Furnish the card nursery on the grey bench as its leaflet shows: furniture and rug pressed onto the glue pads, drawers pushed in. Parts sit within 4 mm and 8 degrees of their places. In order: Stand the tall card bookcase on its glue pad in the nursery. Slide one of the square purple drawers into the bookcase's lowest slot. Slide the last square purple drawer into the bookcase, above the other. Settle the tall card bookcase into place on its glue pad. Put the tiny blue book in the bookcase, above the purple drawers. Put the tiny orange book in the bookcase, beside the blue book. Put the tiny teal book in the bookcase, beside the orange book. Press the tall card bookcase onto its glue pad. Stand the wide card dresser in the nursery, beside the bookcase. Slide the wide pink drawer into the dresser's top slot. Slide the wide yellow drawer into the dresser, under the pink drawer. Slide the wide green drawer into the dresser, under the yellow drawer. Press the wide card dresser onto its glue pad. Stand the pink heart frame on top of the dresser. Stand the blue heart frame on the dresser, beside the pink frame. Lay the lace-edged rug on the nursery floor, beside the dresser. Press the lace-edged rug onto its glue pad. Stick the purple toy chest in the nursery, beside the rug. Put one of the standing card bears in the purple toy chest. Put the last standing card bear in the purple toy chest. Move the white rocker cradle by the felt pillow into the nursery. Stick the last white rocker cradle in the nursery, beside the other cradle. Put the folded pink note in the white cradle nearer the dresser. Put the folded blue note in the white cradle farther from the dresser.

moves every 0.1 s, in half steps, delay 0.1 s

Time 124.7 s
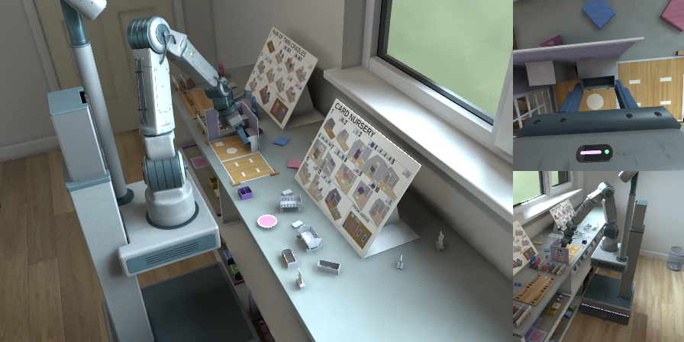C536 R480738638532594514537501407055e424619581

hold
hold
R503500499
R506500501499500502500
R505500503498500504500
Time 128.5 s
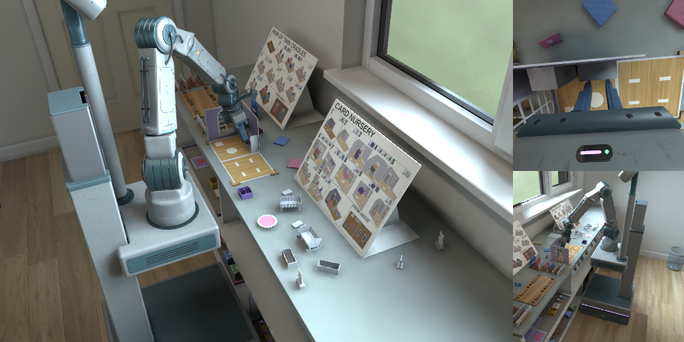C536 R480737638523597510538501407024e428619581

R472472489
R480456490
R486456493
R488468496498500499540
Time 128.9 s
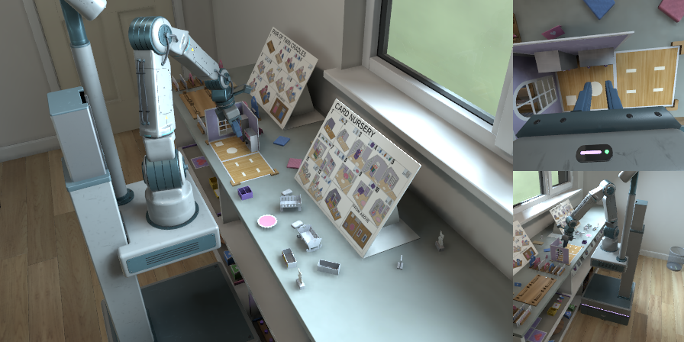C536 R475729636523597511538501407024e427616571

R494484499498500499540
R498496499499500502540
R500500500499500502520
hold
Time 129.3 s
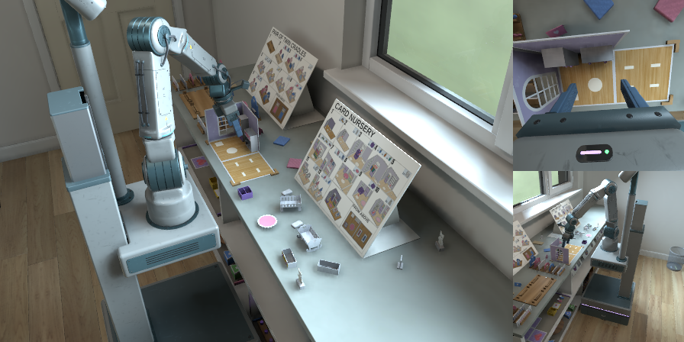C536 R474727636523597510538501407084e427616570

hold
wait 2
R512492479
R525482459
R540472437
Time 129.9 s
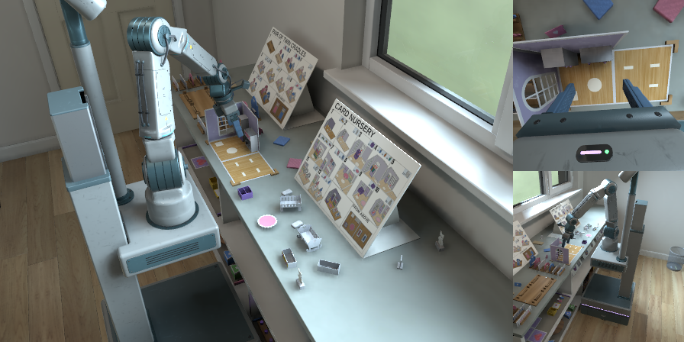C536 R477726631523597510538501407084e428615566

R547468423500500500486
R547472409500502500500
R543480403501502498500
R541492400501502498500e515502407
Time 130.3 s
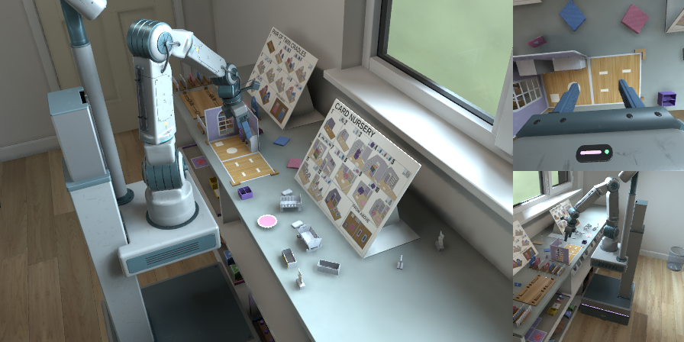C536 R486720615523597510537501407070e432613547

R536498395500504500500
R532504395498504499500
R530506394499504497500
R527510395499504497500e491514424
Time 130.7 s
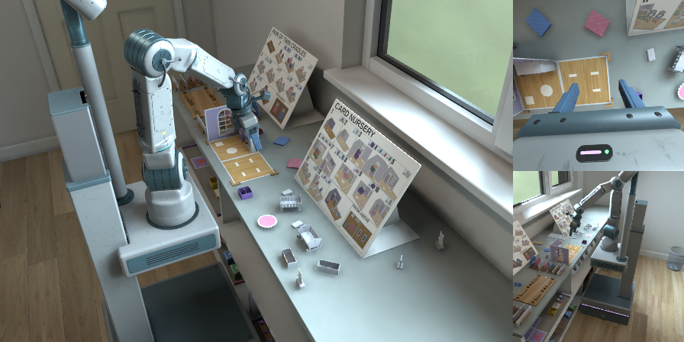C536 R494720592524597510535501406070e432615528

R527512395e489516428
R527512395498504499500e483518436
R527512395501506498500e477520442
R528512393e477520446
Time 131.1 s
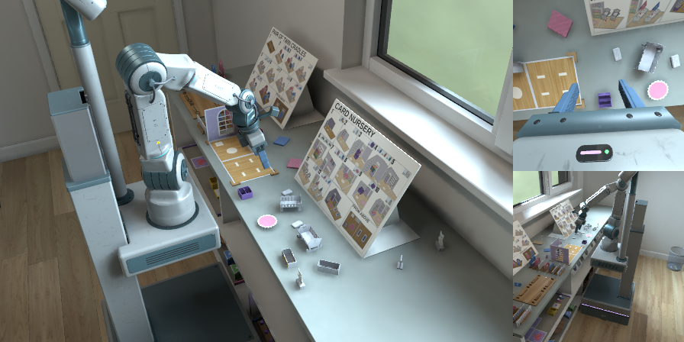C536 R500722569525596510532501405070e429619513

R528512393498504499500e477520451
R527510395498504499500e480520454
R527510395499504497500e482522455
R528512393499504497500e484522456
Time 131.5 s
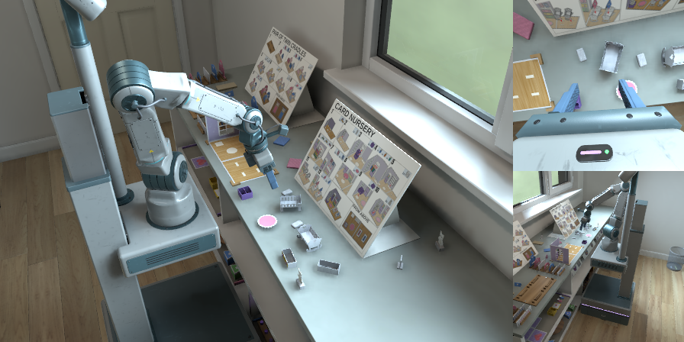C536 R506725546526596509530501405070e425624501

R528514393499504497500e487526458
R524516393499504497500e488528456
R522518393498504499500e489532454
R517522393498504499500e489534454
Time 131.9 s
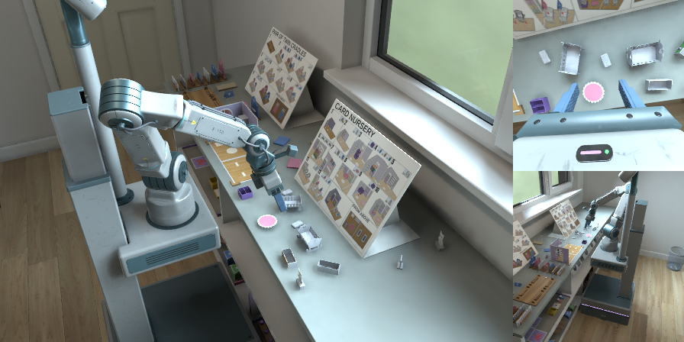C536 R511729523528596509527501404070e422631490

R512526394e486536455
R503530399498502499500e484536456
R498532405498502499500
R497526425
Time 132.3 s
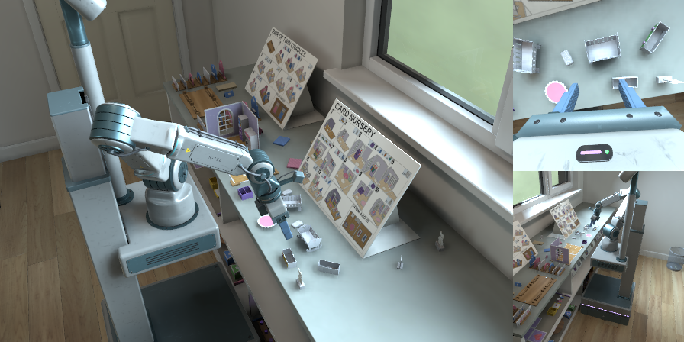C536 R512735500528596508526501403070e418640480

R499518448
R500508473
R500502491
hold
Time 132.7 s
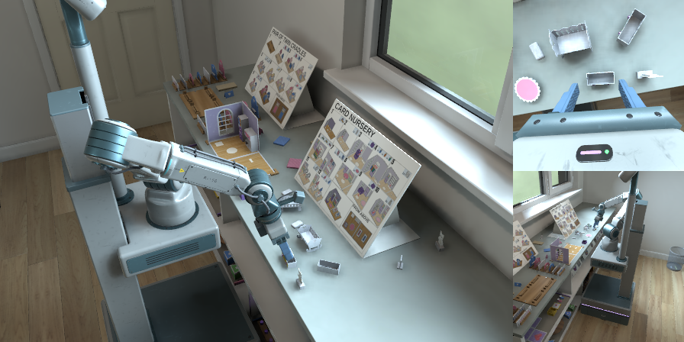C536 R512738490528596508525500403070e417643477

hold
hold
R501518498
R500538496501502498500
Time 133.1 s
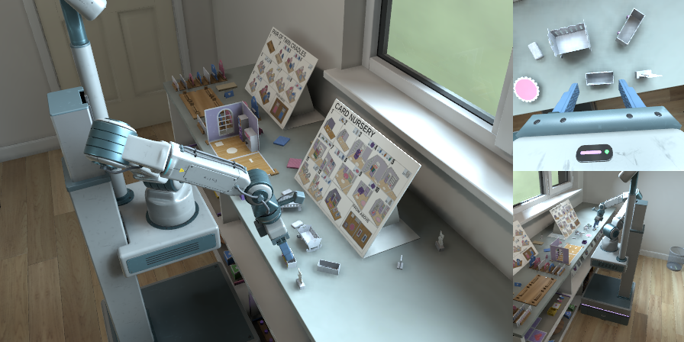C536 R512739490528596507525500403070e418643477

R501546498
R500542500
R500534500
R500524500
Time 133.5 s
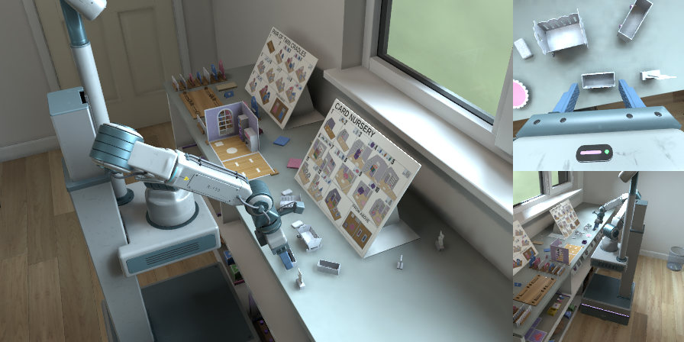C536 R512749490529595508524500403070e422645475

R500512500
R500504500
hold
hold
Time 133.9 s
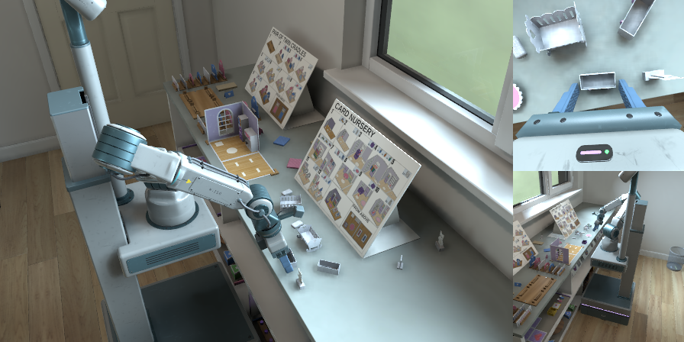C536 R512750490529595507524500403070e422645475

hold
hold
hold
R500502500500500500482
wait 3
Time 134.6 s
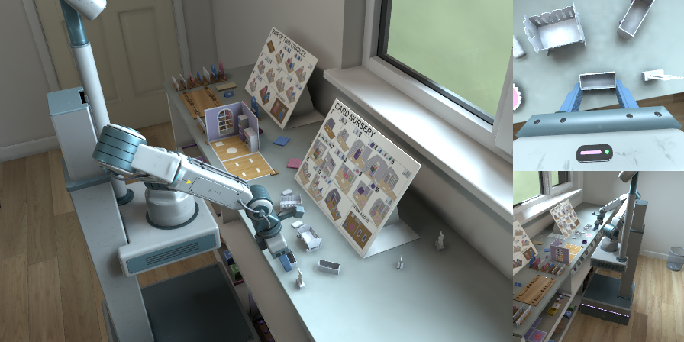C536 R512750489529595507524500403056e422645475

hold
R501502503502500501496
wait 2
R500480504
R497454510
R492430525499500497500
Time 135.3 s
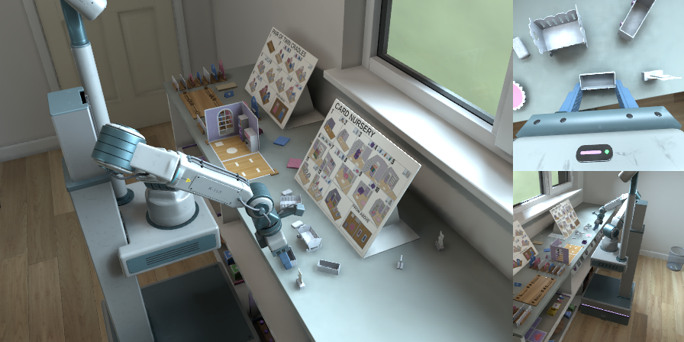C536 R512745491529595508524500403056e420643476

R489420546500500496500
R487416558502498496500
R485414562502498496500
R483416565502498496500e452482534
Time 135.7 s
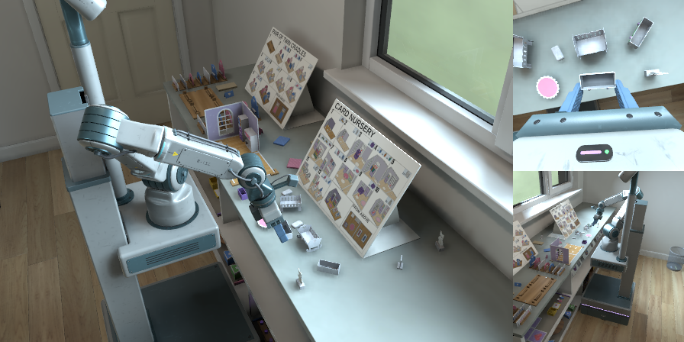C536 R509727502532595508525500403055e410635486

R482420572502498496500e455490527
R482428578502498496500e461490525
R480436586503500495500e467490526
R476450593e475494519
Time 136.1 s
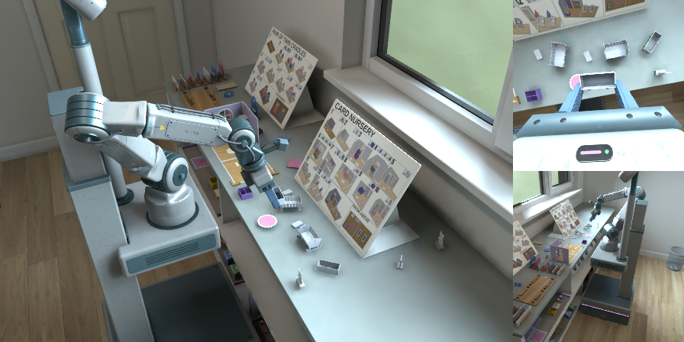C536 R505711519535593509526499403055e402633493

R475462597502498496500e487502505
R476472602503498495500e499502497
R476482604e505492507
R475490606504498497500e512482521
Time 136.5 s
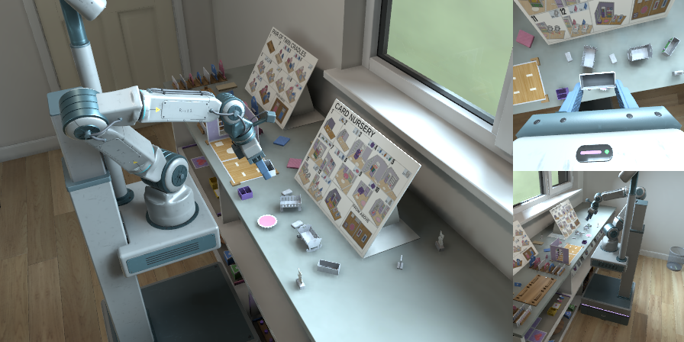C536 R499704541538592510526499403055e400632495

R475496606503498495500e514476529
R473500605503498495500e519472534
R472502607e523472540
R474500607504498497500e527472545
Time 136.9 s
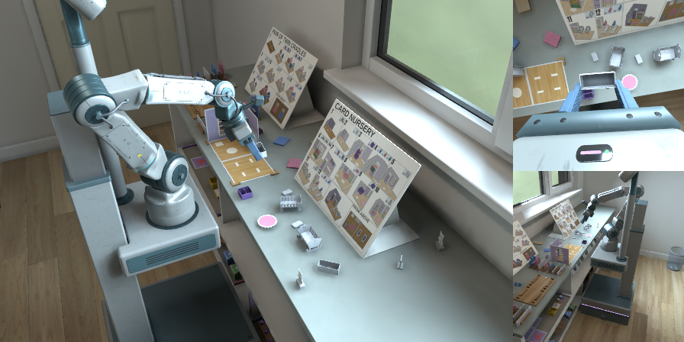C536 R492704567541591511527500404055e404626503

R474500607503498495500e529470550
R475504606503498495500e532468558
R476508607503498495500e533470565
R476516607e535472573
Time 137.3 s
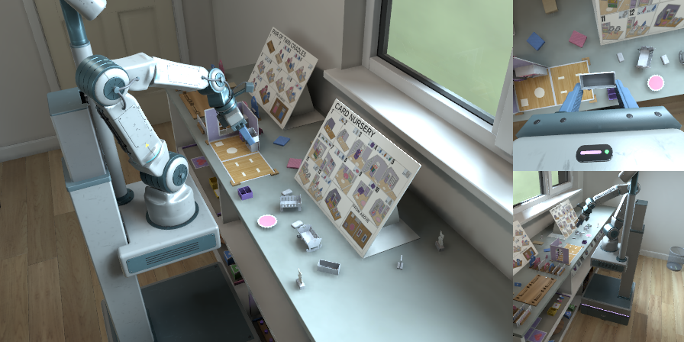C536 R487705587544589512528499404055e411619516

R476524604504498496500e536472580
R475536599504498496500e537476587
R477546596503498495500e543480595
R480560590503498495500
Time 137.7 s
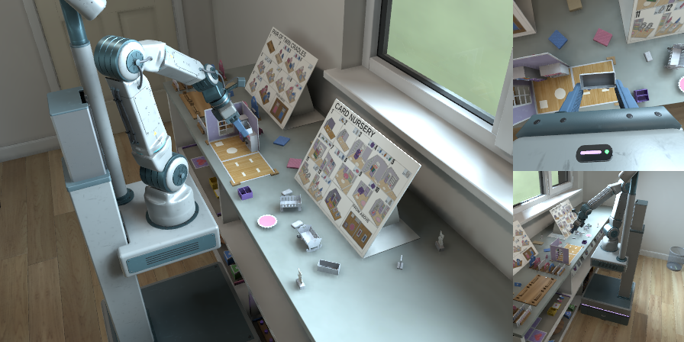C536 R482714611547587514529499404055e419613535

R480570581
R482578572504498497500
R484582568503498495500
R484582564503498495500
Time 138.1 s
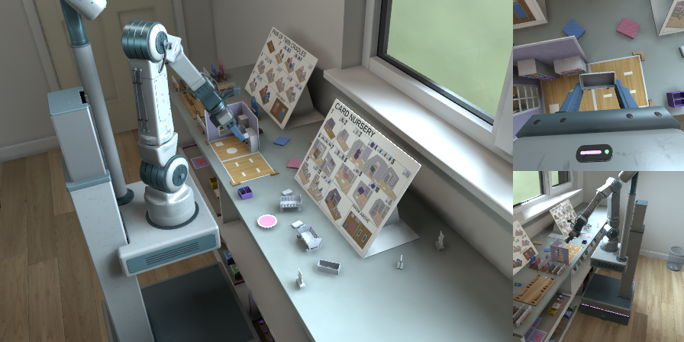C536 R478731626549586515530500405055e431614559

R486578560
R488562547504498497500
R490544533
R497520516
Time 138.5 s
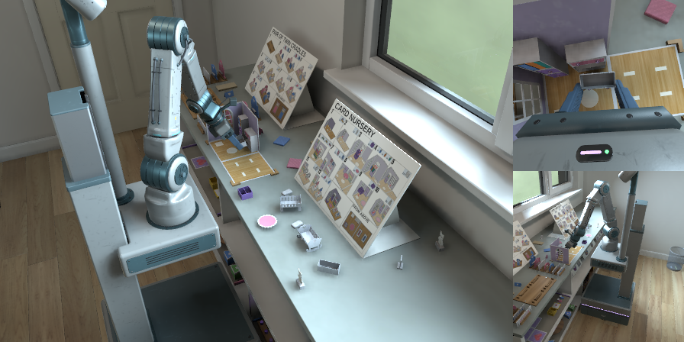C536 R475743635551585517530500405055e438619578

R500506504
R500500500
hold
R502500501
R507502504499500497500
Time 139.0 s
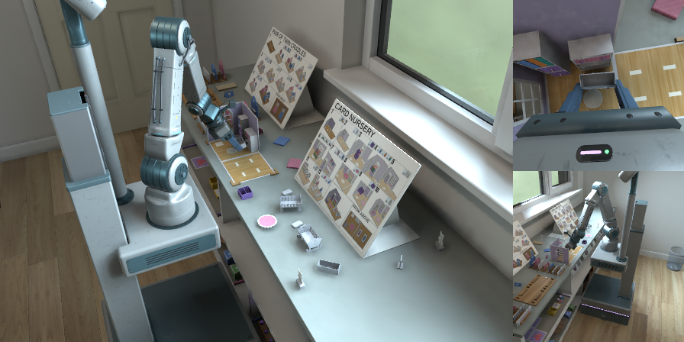C536 R475744636551585517531501405055e439619579

R513502506
R513502506
R509500504
R505500503
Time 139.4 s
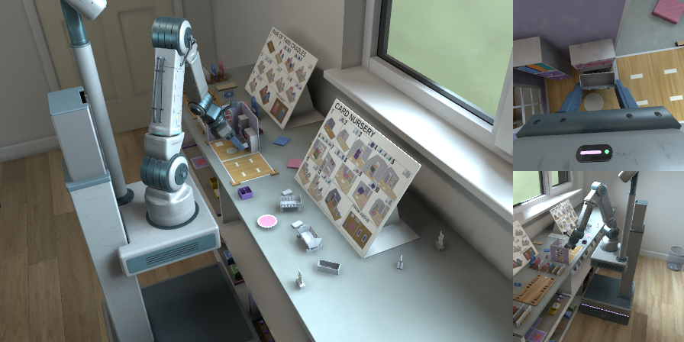C536 R478744637552584517531500405055e440620580

R505500503
hold
R501500503
R498502504500498500500
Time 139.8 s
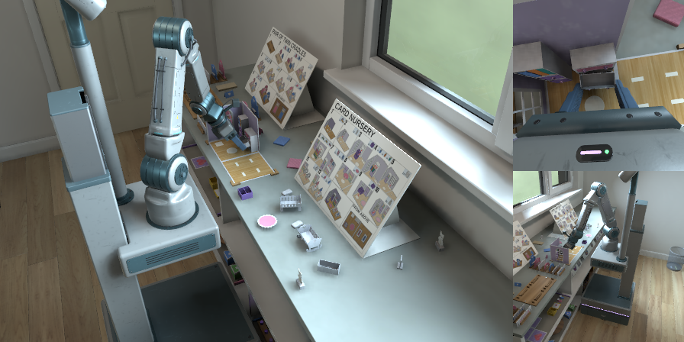C536 R478744637552584517531500405055e440620581

R498502504500496500500
R502502501500490500500
R505500498500484500500
R504500497499488502500
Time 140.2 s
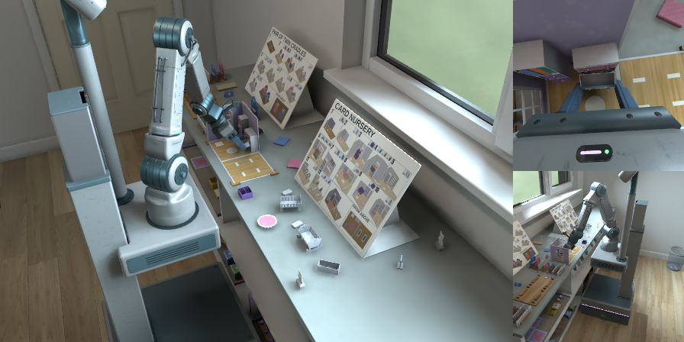C536 R479744638550584520537500407055e440620580

R501500498499496506500
R501500498495500511500
R501498498493500514500
R500498500494500517500
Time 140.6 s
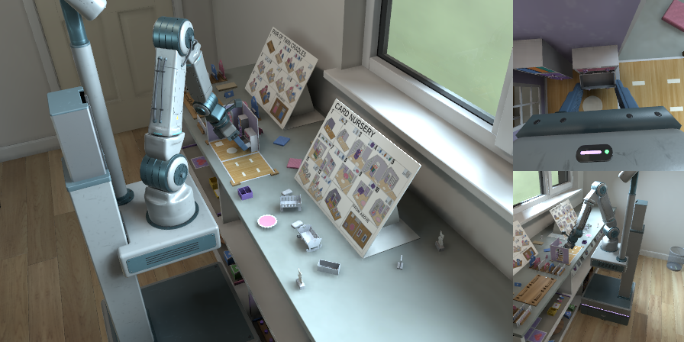C536 R479744637544588518539500408055e442620578

R499496502495500515500
R503496504496498513500
R504498502495498511500
R506498501496498509500
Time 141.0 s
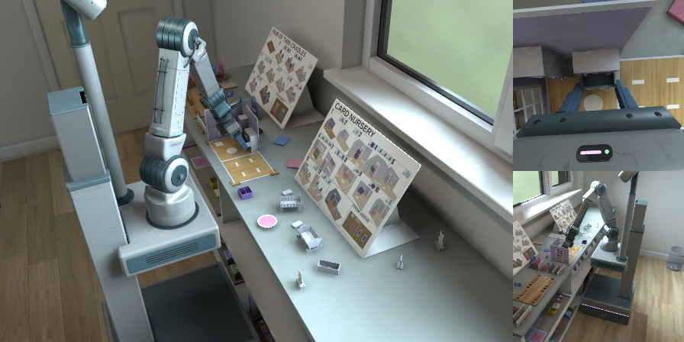C536 R479744638535592516540500408055e445620576

R504498500496498509500
R504498502499500506500
R502500501
R500500500500500500500
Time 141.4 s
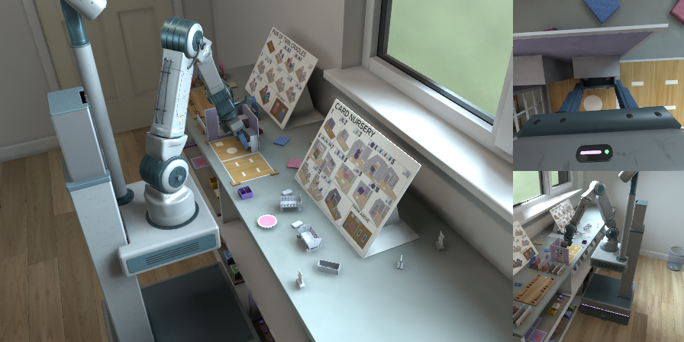C536 R480743638530594514540501409055e447620576

hold
hold
R502500501499500502500
R504500502
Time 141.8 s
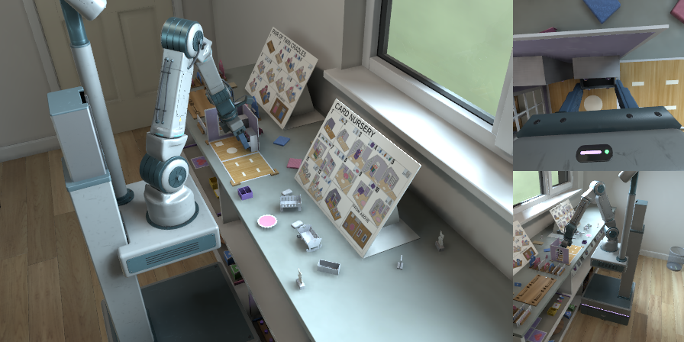C536 R480743638530594514541500409055e448620576

R505500503498500504500
R505498503
R504498502499500502500
R501500498500500500510
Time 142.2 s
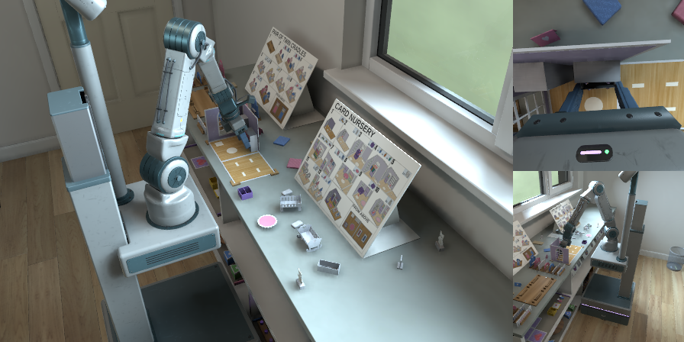C536 R481743638528595513541500409055e449620576

R501500498500500500509
hold
hold
R498500499
R491500496
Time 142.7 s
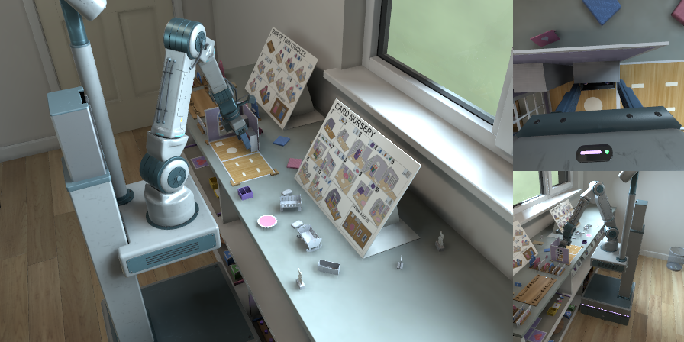C536 R481743638528595513541500409064e449620576

R484500492
R480500490
R481500493
R488500496
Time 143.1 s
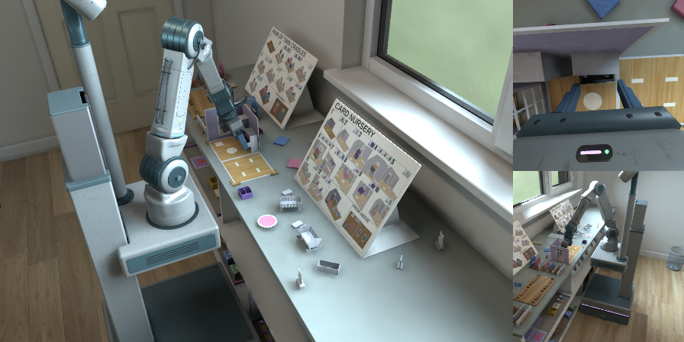C536 R478743637528595513541500409064e447619575

R496500498499500502500
R503498499497502505500
R502498501496502512500
hold
